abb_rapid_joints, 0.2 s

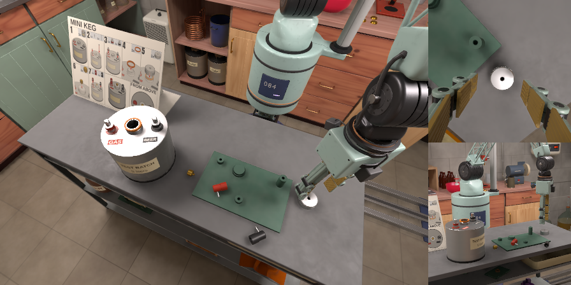R joints -21 36 123 0 21 -17, 620 232 104, 1 0 -100, -62 78 0, 82. Torso joints 153. Camera 960 50 671, -53 -22 -82, -40 92 1
MoveAbsJ [-21.5,35.6,122.8,-0.2,20.9,-17.0], vmax, fine, tool0;
g_MoveTo 82.2;
Set_torso [152.8];

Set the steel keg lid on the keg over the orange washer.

MoveAbsJ [-22.0,36.9,122.2,-0.2,20.9,-17.9], vmax, fine, tool0;
